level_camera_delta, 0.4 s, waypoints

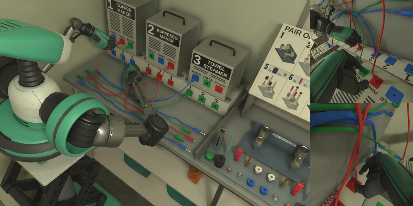R -32 940 1160, 61 38 70, -80 27 54, 13, tips 15 27 124, 15 66 125, 6 44 74, -10 40 66, -21 39 59. L -196 810 1260, 56 42 71, -55 -46 70, 12, tips 15 -28 124, 16 -66 125, 6 -44 74, -10 -41 66, -22 -39 60. Base. Camera 983, 3 71 71, 100 -4 0

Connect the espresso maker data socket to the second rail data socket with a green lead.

R500500500500500500501t500499500i500500500m500500499r500500500l499500500 L533495468499483491501t500500500i500500500m499500500r500500500l500499499 B500500500
